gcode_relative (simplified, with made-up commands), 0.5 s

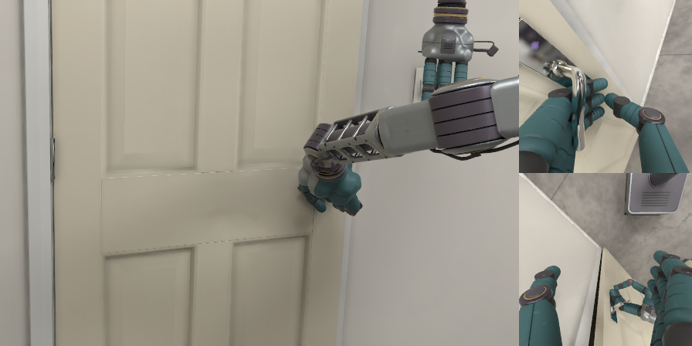R 521 -505 1150, 0 0 -100, 0 100 0, 202, tips 0 -119 232, 37 116 235, 0 116 235, -37 116 235. L 769 -439 919, 2 -84 -55, -84 28 -46, 0, tips 0 13 230, 37 -7 233, 0 -13 234, -37 -14 234. Camera 568 1328 1356, 22 -95 -21, -97 -23 5

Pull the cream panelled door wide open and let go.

T1 G91 G1 X0.0 Y0.1 Z0.0
T2 G91 G1 X-46.7 Y104.1 Z1.5 A5.9 B-6.5 C-9.6 S0.0
T2 M100 (thumb) 0.0 -17.0 -8.0
T2 M100 (index) 0.0 8.2 -3.8
T2 M100 (middle) 0.0 9.9 -3.8
T2 M100 (ring) 0.0 8.6 -4.0
